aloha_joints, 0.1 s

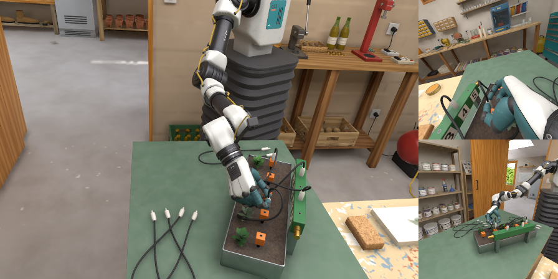R joints 32 36 59 56 -40 34, 636 -497 130, 54 56 -63, 72 -70 0, 2, tips 19 35 107, 19 59 107, 7 45 63, -10 43 56, -22 42 51. Torso joints 436. Base. Camera 1024 -1020 701, -66 52 -54, 57 82 9
[0.555, 0.627, 1.038, 0.975, -0.706, 0.591, 0.02, 0.019, 0.035, 0.107, 0.019, 0.059, 0.107, 0.007, 0.045, 0.063, -0.010, 0.043, 0.056, -0.022, 0.042, 0.051, 0.436, 0.000, 0.000, 0.000]

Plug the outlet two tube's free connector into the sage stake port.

[0.553, 0.623, 1.027, 0.980, -0.696, 0.579, 0.00, 0.019, 0.048, 0.098, 0.020, 0.048, 0.102, 0.007, 0.045, 0.062, -0.011, 0.044, 0.055, -0.022, 0.042, 0.050, 0.436, 0.000, 0.000, 0.000]
